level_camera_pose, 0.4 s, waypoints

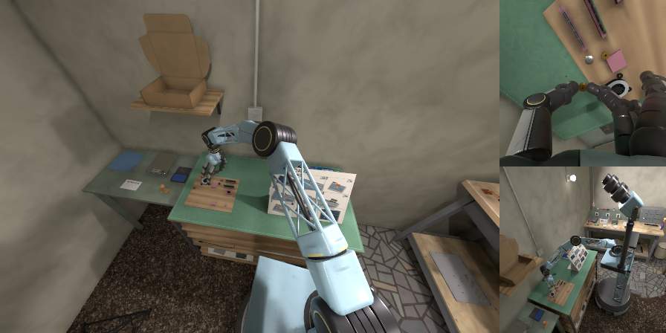R -208 845 731, 0 100 -1, -71 -1 -71, 12, tips 0 -19 175, 30 105 170, 0 16 177, -30 106 170. Base. Head 15 48. Camera 1741, 0 74 67, 100 0 0
R448711433500600499429499429012t500500500i500500500m500500500r500500500 B500500500 E500500

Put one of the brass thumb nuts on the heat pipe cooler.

R482706446500600500442500418000t500504499m500496499
